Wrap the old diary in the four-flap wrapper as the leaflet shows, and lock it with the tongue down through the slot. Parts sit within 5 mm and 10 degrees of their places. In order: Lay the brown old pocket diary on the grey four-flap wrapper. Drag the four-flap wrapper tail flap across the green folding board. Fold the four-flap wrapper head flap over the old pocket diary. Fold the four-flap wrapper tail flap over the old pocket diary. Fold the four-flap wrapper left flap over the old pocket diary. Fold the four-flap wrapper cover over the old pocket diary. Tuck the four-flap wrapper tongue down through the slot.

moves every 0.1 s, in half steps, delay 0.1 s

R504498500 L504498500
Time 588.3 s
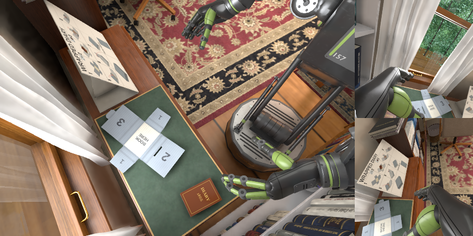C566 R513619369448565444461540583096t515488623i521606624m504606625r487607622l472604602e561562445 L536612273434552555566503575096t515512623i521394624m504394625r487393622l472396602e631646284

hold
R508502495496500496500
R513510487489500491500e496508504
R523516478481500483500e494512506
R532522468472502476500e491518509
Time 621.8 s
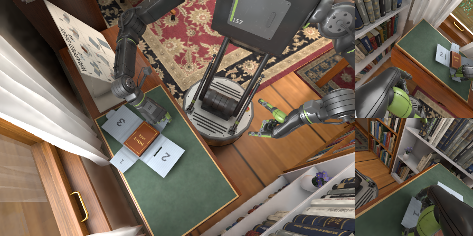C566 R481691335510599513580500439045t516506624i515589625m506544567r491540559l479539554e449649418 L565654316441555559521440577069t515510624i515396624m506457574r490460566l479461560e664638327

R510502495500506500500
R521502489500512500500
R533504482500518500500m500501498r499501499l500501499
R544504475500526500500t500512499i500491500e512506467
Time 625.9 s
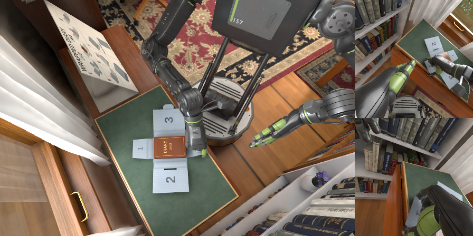C566 R523691303517598500504500400042t516509624i516587625m506544566r490542559l478541553e471661395 L565654316441555559521440577020t558400579i527362604m504368619r483367608l458385592e664638327

Lt476515509i501519511m502553442r506569441l518568463
Lt480506503i500512506m501513462r503525451l505537452
Li500505502
Lt491506499i500502501m500500493r500499494l503499490
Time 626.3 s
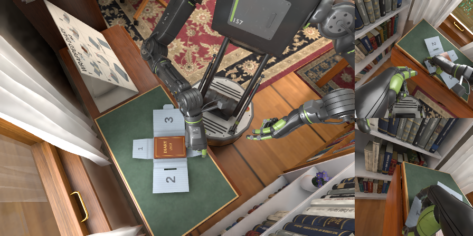C566 R523691303517598500504500400042t516509624i516587625m506544566r490542559l478541553e471661395 L565654316441555559521440577000t542415596i529387620m506460571r490463566l475464566e664638327

Rt500504500m500500501 L486506503i500502500r500499496l501499497
Rt500501500i500499500 L458522505i500501500r500499497
Rt500499500i500501500m500500499 L426542505t499505500
Rt500497500i500503500m500500499 L412558506
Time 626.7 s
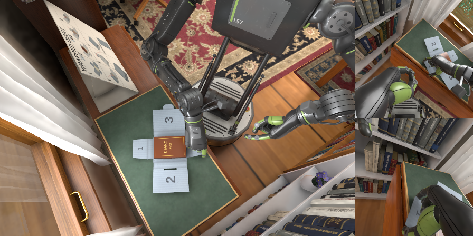C566 R523691303517598500504500400042t516508624i516587625m506544567r490542559l478541553e471661395 L562655316441555559521440577000t533420594i529390621m506460564r490463559l478462555e660641325

Rt500495500i500505500 L416566508500498500500
R498494504t500485500i500514500m500499504r500499503l500499502 L428574507
R500486504i500511500m500500505r500499504l500499504 L442578506
R500472502t500492499m500500506r500499504 L464572504500498498500
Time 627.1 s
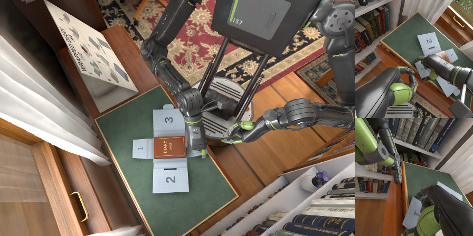C566 R522691303517598501504500400054t516500625i515596626m506544567r490542560l478541554e471661395 L544669316440554559521440577000t533422594i529390621m506460564r490462559l478462555e644654323

R498458502i500499500m500500504r500499503l501499503 L486558503
R496454502m500500503r500499503l501499502 L498536504
R494458502500502500500t499502500i499498500l501499502 L498516502
R484470503502508498500t499506501l500500501
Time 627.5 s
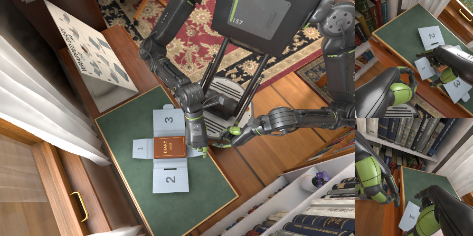C566 R522682303517598500504500400063t516493624i516598626m506544573r490540565l479539558e470659393 L540681316440554559521440577000t533422594i529390621m506460564r490462559l478462555e641660327

R472484504502516494500i500503499 L496502504
R456492505503524492500t500504500i500503499
R444496508505530490500t500503500i500498499
R438498508505534490500t500503499i500497498
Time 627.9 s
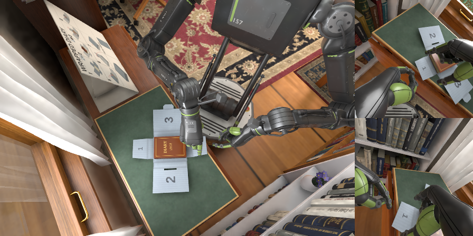C566 R517677304521598500493501400056t515498625i515594627m506544574r490540566l479539559e468658393 L540681316440555558520440577000t533422594i529390621m506460564r490462559l478462555e641660327

R436498506505536490500t500504500i500498498 L498502504500500500500
R436500506505536490500t500504500i500499498
R434502508503534490500t500504500i500504499
R435502510503534490500t500509500i500497501m500500499r500500499l500500499e501494490
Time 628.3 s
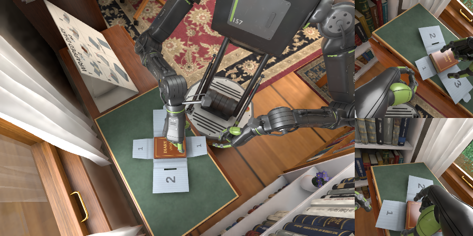C566 R504676304528596497467507406049t515503624i515590626m506544574r490540566l479539559e465658398 L540681316440555558520440577000t533422594i529390621m506460564r490462559l478462555e642660327

R434502508503536488500t500504500i500496500m500500501r500500501l500500501
R434502506503536488500i500497500m500500501r500500501l500500501
R434506508503534490500i500499499
R435506510503534490500t500502500
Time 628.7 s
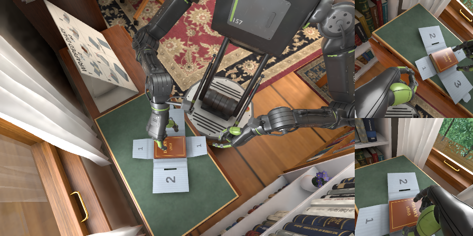C566 R490676305535593491445513418042t515509624i515587626m506544574r490540566l478539560e462658402 L540681316440555558520440577000t533422594i529390621m506460564r490462559l478462555e642660327

R434506508503534488500t500507500i500495500m500500498r500500498l501500498
R436506508501536488500t500499500i500499500m500499500r499500500l501500500
R437508510501536488500
R437510510501534488500m500500501r500500501l500500501
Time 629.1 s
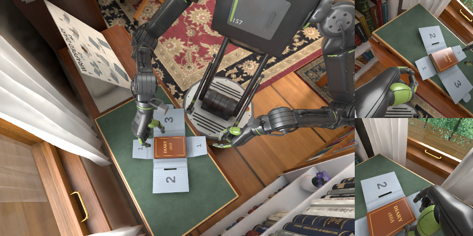C566 R476676306540590482427520435037t515512625i515584625m506544574r490540565l479539559e461658405 L540681316440555558520440577000t533422594i529390621m506460564r490462559l478462555e642660327

R438512508499534490500
R442512508499534490500
R449514510499532490500
R460516507499524492500
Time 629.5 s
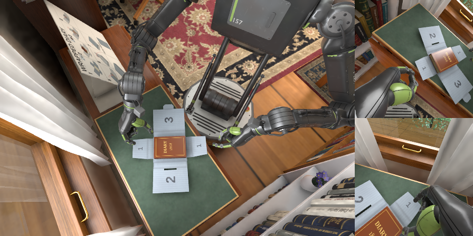C566 R463678307542586472414527456042t515508625i515586625m506544575r490540566l479539560e460659407 L540681316440555558520440577000t533422594i529390621m506460564r490462559l478462555e642660327

R474518506502514496500
R488530503502506498500
R496542502500502500500
R498534502
